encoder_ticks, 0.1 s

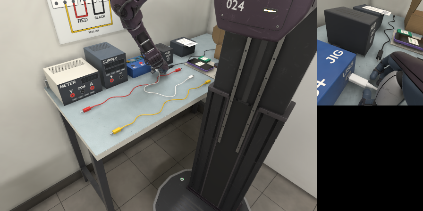R joints -6 63 -114 72 41 -27 -97, -196 -499 794, -8 -47 -88, -99 15 1, 10, tips 14 23 90, 14 56 91, 6 37 62, -8 34 55, -18 33 50. Torso joints 828. Base. Camera 528 128 1322, -60 -50 -62, -65 76 2
1978,2760,748,2868,2520,1736,948,10,14,23,90,14,56,91,6,37,62,-8,34,55,-18,33,50,828,0,0,2048

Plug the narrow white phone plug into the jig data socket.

1970,2758,759,2878,2483,1716,978,10,15,23,90,14,56,91,6,37,62,-8,34,55,-18,33,50,828,0,0,2048
